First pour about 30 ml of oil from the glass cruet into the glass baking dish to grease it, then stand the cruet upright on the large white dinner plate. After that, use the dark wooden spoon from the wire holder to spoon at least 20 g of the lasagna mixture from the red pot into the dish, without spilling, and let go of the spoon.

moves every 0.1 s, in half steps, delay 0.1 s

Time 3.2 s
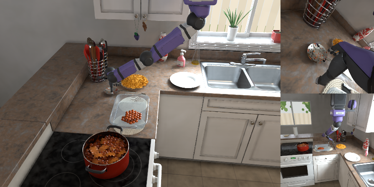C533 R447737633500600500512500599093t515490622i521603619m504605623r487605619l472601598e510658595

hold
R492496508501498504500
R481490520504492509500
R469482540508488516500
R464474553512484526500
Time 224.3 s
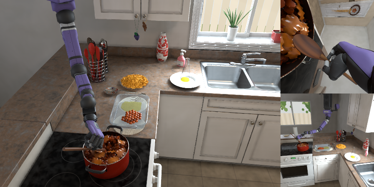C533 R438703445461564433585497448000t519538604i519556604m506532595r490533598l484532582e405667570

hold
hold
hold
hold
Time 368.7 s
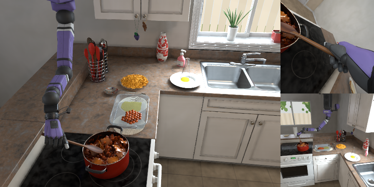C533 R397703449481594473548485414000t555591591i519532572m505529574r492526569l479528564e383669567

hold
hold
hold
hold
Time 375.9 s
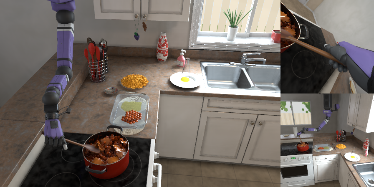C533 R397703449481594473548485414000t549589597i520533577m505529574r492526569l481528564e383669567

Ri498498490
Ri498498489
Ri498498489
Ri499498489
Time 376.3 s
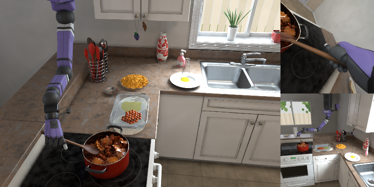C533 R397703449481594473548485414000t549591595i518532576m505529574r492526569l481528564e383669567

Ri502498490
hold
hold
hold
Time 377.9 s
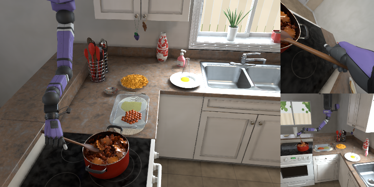C533 R397703449481594473548485414000t549589596i519536576m505529574r492526569l481528564e383669567

Ri500496498
Ri499498502
hold
hold
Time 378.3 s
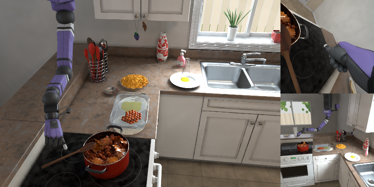C533 R397703449482595473548485414000t549588597i519531572m505529574r492526569l481528564e383669567

hold
hold
hold
hold
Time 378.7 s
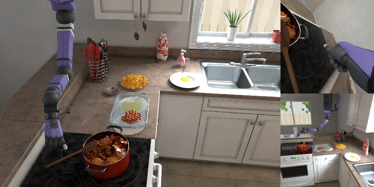C533 R397703449482595473548485414000t549588597i519531573m505529574r492526569l481528564e383669567

hold
hold
hold
hold
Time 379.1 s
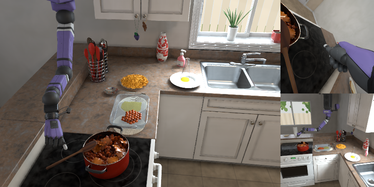C533 R397703449482595473548485414000t549588597i519531573m505529574r492526569l481528564e383669567

hold
hold
hold
hold
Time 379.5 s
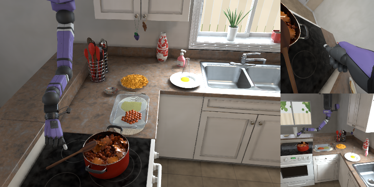C533 R397703449482595473548485414000t549588597i519531573m505529574r492526569l481528564e383669567

hold
hold
hold
hold
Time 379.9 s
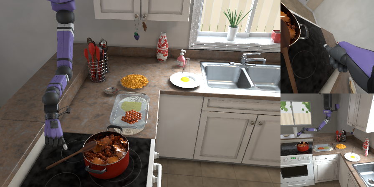C533 R397703449482595473548485414000t549588597i519531573m505529574r492526569l481528564e383669567

hold
hold
hold
hold
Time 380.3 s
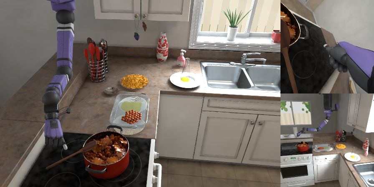C533 R397703449482595473548485414000t549588597i519531573m505529574r492526569l481528564e383669567

hold
hold
hold
hold
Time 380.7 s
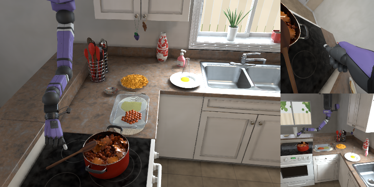C533 R397703449482595473548485414000t549588597i519531573m505529574r492526569l481528564e383669567

hold
hold
hold
hold
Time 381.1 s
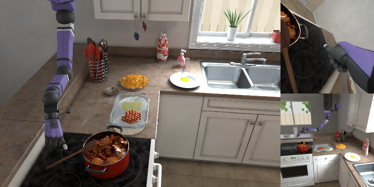C533 R397703449482595473548485414000t549588597i519531573m505529574r492526569l481528564e383669567

hold
hold
hold
hold
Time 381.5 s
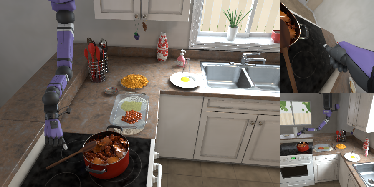C533 R397703449482595473548485414000t549588597i519531573m505529574r492526569l481528564e383669567

hold
hold
hold
hold
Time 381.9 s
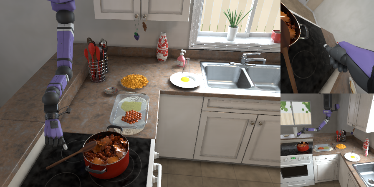C533 R397703449482595473548485414000t549588597i519531573m505529574r492526569l481528564e383669567

hold
hold
hold
hold
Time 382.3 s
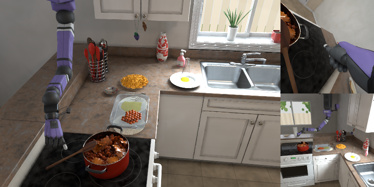C533 R397703449482595473548485414000t549588597i519531573m505529574r492526569l481528564e383669567

hold
Rt502493506i501501511m500500501
Rt504467519i502514534m501502504r500501501
Rt486435528i500545546m501503507r500501502l501501502
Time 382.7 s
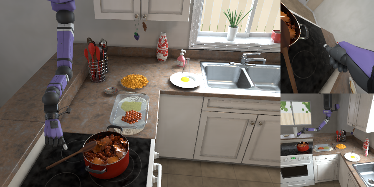C533 R397703449482595473548485414000t549588597i519531574m505529574r492526569l481528564e383669567

Rt472418519i497565532m501506510r500503506l501502504
Rt469437507m500505509
Rt481466498i496531497m500504506l500503505
Rt489482496l501503503
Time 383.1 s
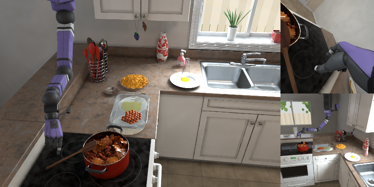C533 R397703449482595473548485414040t527507626i518591622m506534584r492528574l481530567e383669567

Rt493491497r500501501l501501502
Rr500501501l501501501
hold
Rr499501501
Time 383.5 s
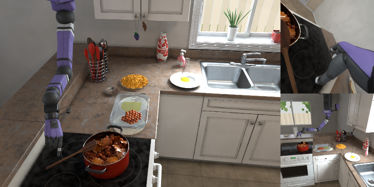C533 R397703449482595473548485414064t516490622i516603618m506536587r492530576l481532570e383669567

Rr499501501
R500502500500502498500t500506500i499492501
R505506505503506495500t500513500i499481494r500501501
R509514513507510489500t500513500i501477486
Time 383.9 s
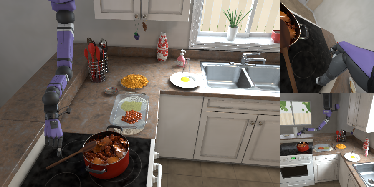C533 R397703449482595473548485413062t515491622i516601619m506536587r491531578l481532571e383669567

R516522520512514484500t500511496i501484486
R518528527516518479500t500511488i502489492
R521532530518520476500t501510487i501497498
R519534532518522476500t501510489i501496500
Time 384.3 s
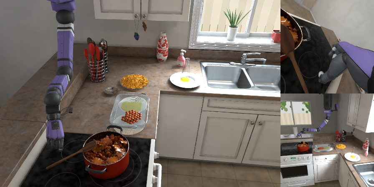C533 R400707453490598482538487408034t515508617i516577605m506536587r491531578l481532571e384670569

R519534530518522476500t501508495i500499500
R521534530516520475500t500505501i501492498m500499498r500499498l501500499
R520532528516518477500t500503498i500499500m500501500r500500499l501500500
R516532525515516481500t500502497m500501500
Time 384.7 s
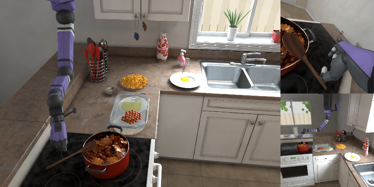C533 R405714459505600495522494403021t516519608i517573605m506536587r491531578l482532570e384672571

R515534516510512486500t500502497i499502501m500500501
R510540511506508491500t500502499i500497499
R509542506t501509498i502490496m500498497r500499497l501500498
R508538502t501501499i500501500m500501500r499500500l500500501
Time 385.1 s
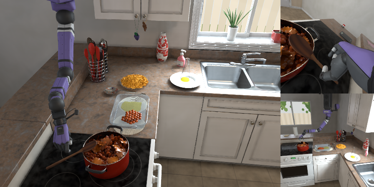C533 R408720463515599501513499401018t516521605i517573605m506536587r492531578l482532570e383673572

R506534501m500501501r500500501
R504530501
R502524500
R504520501
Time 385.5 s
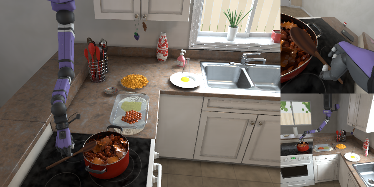C533 R409728464515599502512500401016t517523604i517572605m506537587r491531578l481532571e384673572

R502516499
R502514500r500500499
R500508500
hold
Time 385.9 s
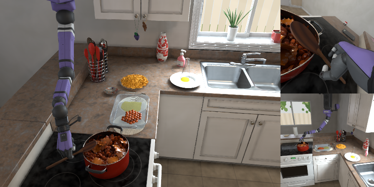C533 R410732464515599502512500401017t517523604i517573605m506537587r492531579l482532571e385673572

hold
hold
hold
hold
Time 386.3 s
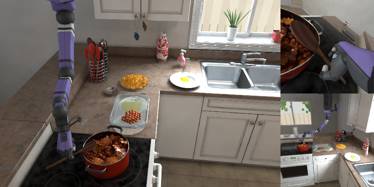C533 R410732464515599502512500401017t517523604i517573605m506537587r492531578l482532571e385673572

hold
hold
hold
hold
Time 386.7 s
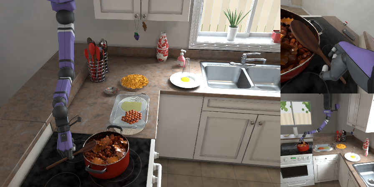C533 R410732464515599502513500401017t517523604i517573605m506537587r492531578l482532571e385673572

hold
hold
hold
hold
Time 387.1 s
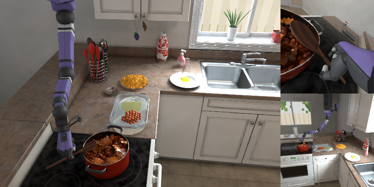C533 R410732464515599502513500401017t517523604i517573605m506537587r492531578l482532571e385673572

hold
R502504500t500504500i500496500
R502506500t500505500i500495500
hold
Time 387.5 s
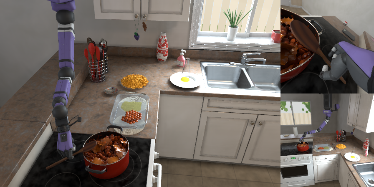C533 R410732464515599502512500401016t517523604i517572605m506537587r492531578l482532571e385673572

R500502498t500503500i500495500
Ri500495500
Rt501502500i501495499
Rt500502500i501495499
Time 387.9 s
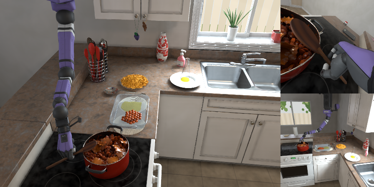C533 R410733464515599502513500401008t517528604i518566605m506537587r492531578l482532571e385673572

Rt500503500i501495499
Rt500503500i501495499
Rt500504500i500495499
Rt500504500i500495499
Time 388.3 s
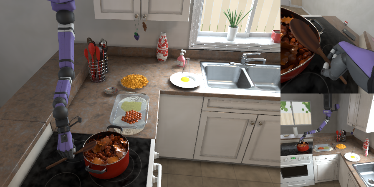C533 R410733464515599502513500401001t517532604i519560604m506537587r492531578l482532571e385673572

Rt500504500i501495499
Rt501502498i501497498l501500500
Rt501510494i502491493m500499496r500499496l501500497
Rt502517489i503485488m500498496l502499496
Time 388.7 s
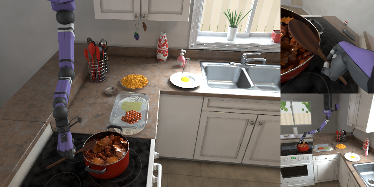C533 R410733464515599502512500401000t518534605i519556604m506537587r492531578l482532571e385673572

Rt502519488i504483487m500498496r500499496
Rt502519487i504482486m500498496r500499496l502500496
Rt502520486m500498496r500499496l502499496
Rm500499496r500499496l501499496
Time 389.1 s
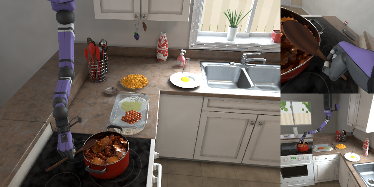C533 R410733464515599502513500401000t518536604i519555603m506534582r492530574l483531566e385673572

Rm500499496r500499496l501499496
Rt503519486m500499496r500499496
Rm500499496r500499496l501500497
Rm500499496r500499496
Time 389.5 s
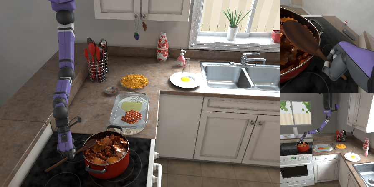C533 R410733464515599502512500401000t518537605i519556603m507533577r492529570l484530561e385673572

Rm500499496r500500496
Rm500500496l500501499
hold
Rm500501498r499500497l500501499
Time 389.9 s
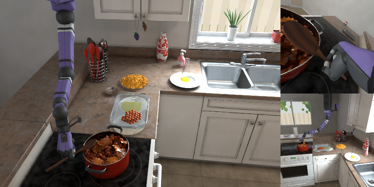C533 R410733464515599502513500401000t518537605i520556603m507532572r492528566l484530558e385673572

hold
hold
hold
hold
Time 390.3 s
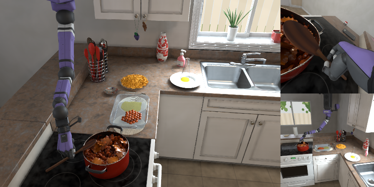C533 R410733464515599502513500401000t518537605i520556603m507533570r492528565l483531557e385673572

hold
hold
hold
hold
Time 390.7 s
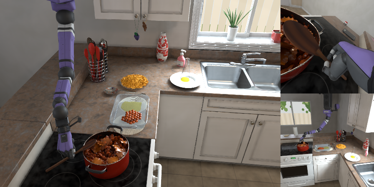C533 R410733464515599502513500401000t518537605i520556603m507533570r492528564l483531556e385673572

hold
hold
hold
hold
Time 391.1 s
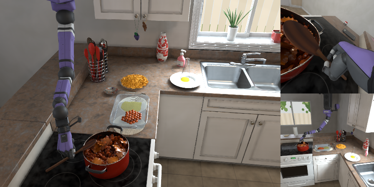C533 R410733464515599502513500401000t518537605i520556603m507533570r492528564l483531556e385673572

hold
hold
hold
hold
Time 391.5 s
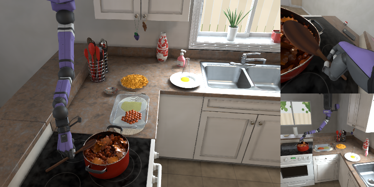C533 R410733464515599502513500401000t518537605i520556603m507533570r492528564l483531556e385673572

hold
hold
hold
hold
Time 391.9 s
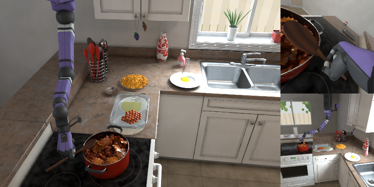C533 R410733464515599502513500401000t518537605i520556603m507533570r492528564l483531556e385673572

hold
hold
hold
R500488500498502508500t503519485i504482486r500501498
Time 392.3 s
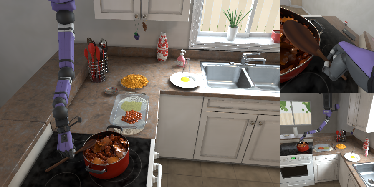C533 R410733464515599502513500401000t518537605i520556603m507533570r492528564l483531556e385673572

R499476498494502515500
R501466496491502520500
R499464496490502524500
R508464494490500524500
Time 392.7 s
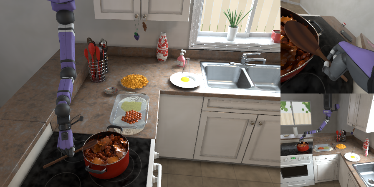C533 R410729463507600498512497401000t518537605i519556603m507533570r492529564l483531556e388674574

R516468492489500526500
R527476490489500526500
R540480489487500526500
R542484488487500528500
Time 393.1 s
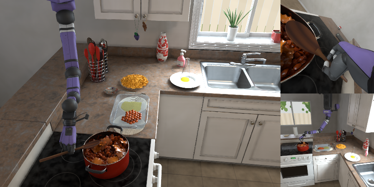C533 R412723462491599491512492401000t518537605i519556603m507533570r492529564l483531556e395674575

R542488488487500528500
R544494488490500524500
R544500490491500520500
R544506490494500517500
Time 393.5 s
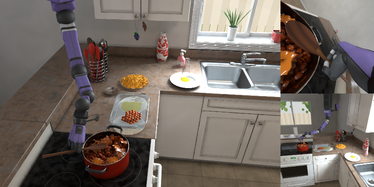C533 R419720459475595483514486402000t518537605i519556603m507533570r492529564l483531556e405670573

R541512492494500515500
R537514493497500514500
R530518497497500512500
R517516496498500510500
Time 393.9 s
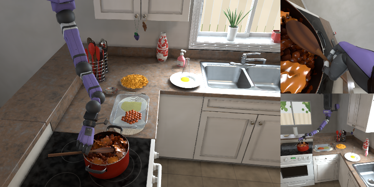C533 R428722458463591479516484403000t518537605i519556603m507533570r492529564l483531556e414662569

R507516498498500508500
R502510500
hold
Rt502520484
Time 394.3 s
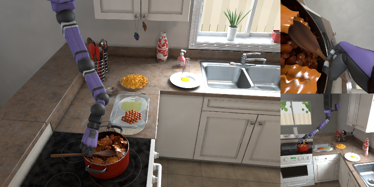C533 R430725457458588477517483403000t518537605i519556603m507533570r492529564l483531556e418655566

hold
hold
hold
hold
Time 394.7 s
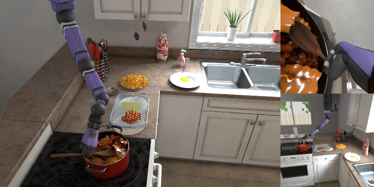C533 R430725457458588477517483403000t518537605i519556603m507533570r492529564l483531556e418656566

hold
hold
hold
hold
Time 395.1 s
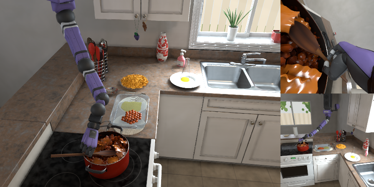C533 R430725457459588478517483403000t518537605i519556603m507533570r492529564l483531556e418656566

hold
hold
Rt501513491i502488493r500500499
Rt500502499i500498499r500500499
